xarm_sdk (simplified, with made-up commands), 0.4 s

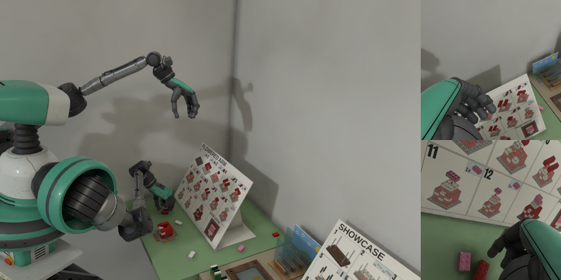R 550 -62 30, 1 1 -100, 48 -88 -1, 23, tips 15 21 124, 15 73 126, 7 44 74, -10 40 66, -21 40 59. L 510 -197 500, -27 -22 -94, -82 57 10, 45, tips 15 -17 124, 21 -77 125, 4 -77 125, -13 -77 122, -28 -80 109. Base. Camera -427 -862 878, 79 47 -38, 52 -85 3
right.set_servo_cartesian([549.8, -62.3, 29.5, -179.7, -0.8, 28.4])
right.set_gripper_position(201)
right.move_thumb(14.6, 20.8, 124.4)
right.move_index(14.9, 73.5, 125.9)
right.move_middle(6.5, 43.6, 73.8)
right.move_ring(-10.1, 40.3, 66.3)
right.move_little(-21.4, 39.7, 58.9)
left.set_servo_cartesian([509.5, -196.9, 499.6, 173.6, -19.7, -122.6])
left.set_gripper_position(397)
left.move_thumb(15.2, -17.1, 124.3)
left.move_index(20.8, -77.1, 124.9)
left.move_middle(3.7, -76.8, 125.0)
left.move_ring(-12.9, -77.4, 121.7)
left.move_little(-27.9, -79.6, 109.4)
base.move(0.0, 0.0, 0.0)

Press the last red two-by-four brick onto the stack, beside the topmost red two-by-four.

right.set_servo_cartesian([550.9, -62.9, 13.1, -179.6, -1.1, 28.3])
right.set_gripper_position(205)
right.move_thumb(14.6, 20.6, 124.4)
right.move_index(14.9, 74.0, 125.9)
right.move_middle(6.5, 43.7, 74.0)
right.move_ring(-10.1, 40.4, 66.3)
right.move_little(-21.4, 38.6, 59.9)
left.set_servo_cartesian([509.5, -197.2, 499.5, 173.6, -19.7, -122.6])
left.set_gripper_position(399)
left.move_thumb(15.1, -17.2, 124.3)
left.move_index(20.8, -77.6, 124.8)
left.move_middle(3.7, -76.7, 124.9)
left.move_little(-28.0, -79.3, 109.3)
